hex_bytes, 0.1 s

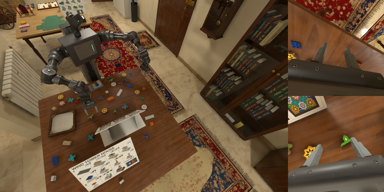R -453 1085 513, 18 88 -44, -93 0 -37, 80. L 40 1085 1044, -14 98 -13, 70 0 -72, 48. Base. Camera 1156, 4 83 55, 100 -5 0

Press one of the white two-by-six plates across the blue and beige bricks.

80080080080080080044F8B585B7E17FF7E57EA8F6800800800
